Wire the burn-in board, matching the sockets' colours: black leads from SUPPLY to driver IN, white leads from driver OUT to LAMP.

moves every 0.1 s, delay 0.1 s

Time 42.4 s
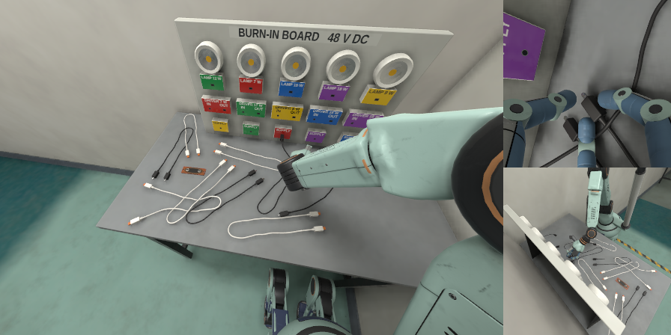C554 R550626352536564567469577443025t500480647i518510646m482509646e547516261 E510554

R500504500t500503499i497498499m504499499
R500504500t500505498i492497497m509497497
R500504500t500510496i487494494m514494494
R500504501t500509496i486495494m514495493
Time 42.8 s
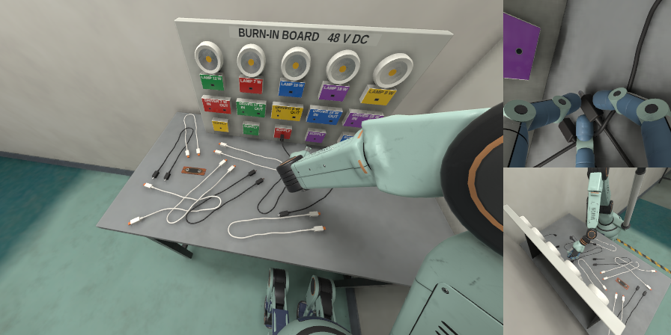C554 R550628352537564567469577443014t500486645i515505645m486505645e547516262 E510554

Rt500506497m512496494
Rt500505498i487497495m512497494
hold
hold
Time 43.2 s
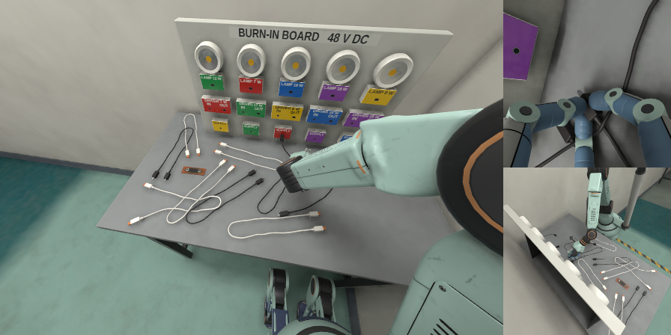C554 R550628352537564567469577443008t500491643i513503644m488503644e547517263 E510554

R500501501t500505498i487497494m513497494
R500498501
R500493501
R500489500i486497494m513496494
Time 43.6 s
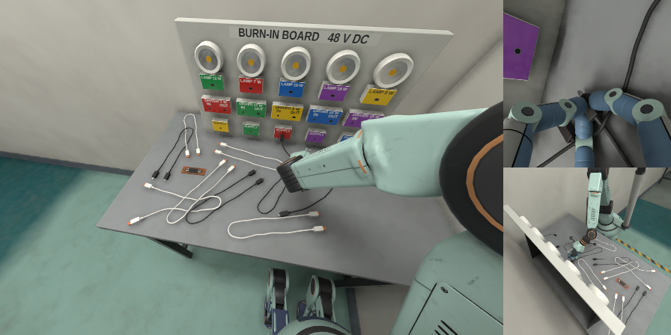C554 R550627352537564567469576443007t500491643i513503644m488503644e547516262 E510554

R500487500
R500491500t500505498
Ri486496493m513496494
hold
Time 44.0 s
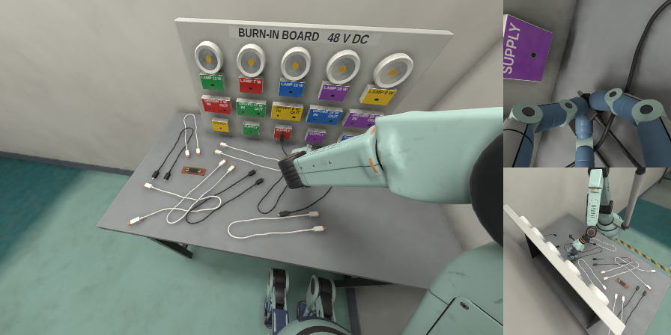C554 R550623352536564567469576443007t500492643i513504645m488503644e548515259 E510554

Rt500505497i485496493m514495493
R500499500t500507496i483494491m516494491
R500497500t500510495i480493489m519492489
R500493500t500510494i479492488m520492488
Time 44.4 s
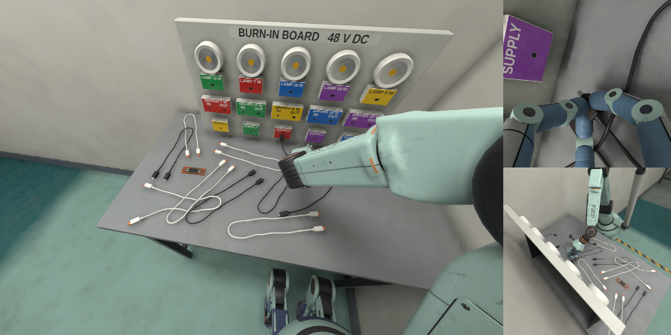C554 R550623352536564567469577443006t500492643i513503645m488503645e548514259 E510554

R500487500
R500482500
R501475499497498499500
R503469499494495497500
